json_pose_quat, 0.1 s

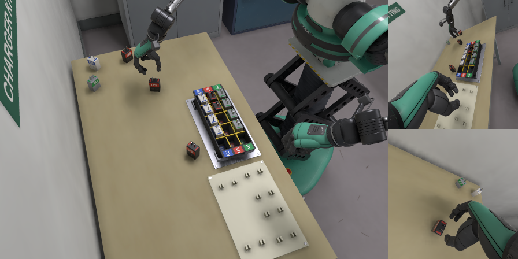R 640 -198 898, -19 10 -98, 86 -45 -22, 40, tips 15 19 124, 24 74 125, 6 75 126, -10 40 66, -21 39 60. L 401 372 1004, 3 -4 -100, -62 78 -5, 13, tips 15 -33 124, 24 -61 126, 6 -61 125, -10 -41 66, -22 -39 60. Base. Camera 857 701 1751, -24 -54 -80, -92 40 0
{"right": {"position": [0.640, -0.198, 0.898], "rotation": [0.092, -0.851, -0.514, 0.056], "gripper": 0.040, "thumb": [0.015, 0.019, 0.124], "index": [0.024, 0.074, 0.125], "middle": [0.006, 0.075, 0.126], "ring": [-0.010, 0.040, 0.066], "little": [-0.021, 0.039, 0.060]}, "left": {"position": [0.401, 0.372, 1.004], "rotation": [0.008, -0.330, 0.944, -0.022], "gripper": 0.013, "thumb": [0.015, -0.033, 0.124], "index": [0.024, -0.061, 0.126], "middle": [0.006, -0.061, 0.125], "ring": [-0.010, -0.041, 0.066], "little": [-0.022, -0.039, 0.060]}, "base": [0.000, 0.000, 0.000]}

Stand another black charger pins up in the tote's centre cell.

{"right": {"position": [0.641, -0.195, 0.893], "rotation": [0.092, -0.851, -0.514, 0.057], "index": [0.024, 0.073, 0.125], "middle": [0.006, 0.075, 0.125]}, "left": {"position": [0.402, 0.372, 1.004], "gripper": 0.014, "ring": [-0.010, -0.041, 0.065], "little": [-0.021, -0.039, 0.060]}}
